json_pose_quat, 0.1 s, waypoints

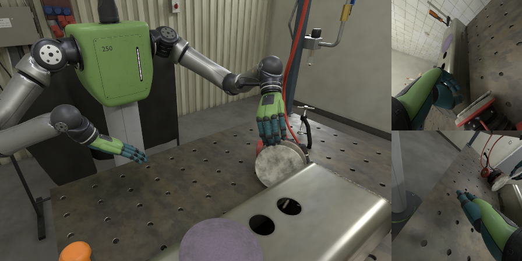R 346 -173 77, -2 -8 -100, 17 98 -9, 30, tips 56 104 74, 27 143 97, 4 153 102, -18 145 97, -40 123 85. L 648 215 174, 30 9 -95, -43 90 -5, 13, tips 15 -33 125, 21 -61 125, 4 -60 125, -12 -61 122, -28 -63 109. Camera 1013 -330 544, -71 52 -47, 60 80 -2
{"right": {"position": [0.346, -0.173, 0.077], "rotation": [0.008, -0.088, -0.995, 0.042], "gripper": 0.030, "thumb": [0.056, 0.104, 0.074], "index": [0.027, 0.143, 0.097], "middle": [0.004, 0.153, 0.102], "ring": [-0.018, 0.145, 0.097], "little": [-0.040, 0.123, 0.085]}, "left": {"position": [0.648, 0.215, 0.174], "rotation": [0.160, -0.221, 0.962, 0.011], "gripper": 0.013, "thumb": [0.015, -0.033, 0.125], "index": [0.021, -0.061, 0.125], "middle": [0.004, -0.060, 0.125], "ring": [-0.012, -0.061, 0.122], "little": [-0.028, -0.063, 0.109]}}

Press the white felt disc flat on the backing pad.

{"right": {"rotation": [0.009, -0.087, -0.995, 0.041], "index": [0.027, 0.143, 0.096]}, "left": {"position": [0.652, 0.208, 0.170], "rotation": [0.183, -0.261, 0.945, 0.070], "middle": [0.004, -0.061, 0.125], "ring": [-0.012, -0.060, 0.122]}}
